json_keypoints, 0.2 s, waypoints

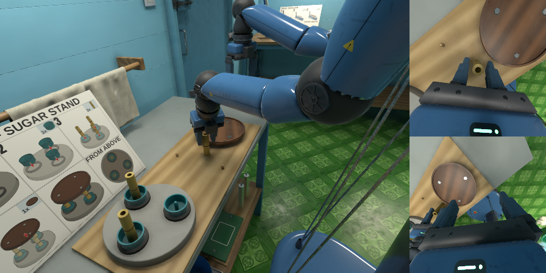R 460 -297 214, 2 0 -100, -56 -83 -2, 94. L 507 -61 76, 24 -25 -94, -73 -69 0, 38. Base. Camera 212 497 477, 40 -75 -53, -90 -43 -7
{"right": {"points": [457.5, -297.2, 333.9, 491.8, -249.3, 214.8, 428.5, -344.0, 213.0]}, "left": {"points": [478.5, -30.6, 188.2, 485.9, -80.6, 75.5, 528.2, -40.7, 75.6]}, "base": [0.0, 0.0, 0.000]}

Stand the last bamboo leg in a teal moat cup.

{"right": {"points": [457.4, -297.2, 333.9, 491.8, -249.3, 214.9, 428.4, -344.0, 213.0]}, "left": {"points": [478.9, -31.5, 188.7, 495.1, -73.2, 76.0, 520.0, -49.7, 76.1]}, "base": [-0.1, 0.3, 0.000]}
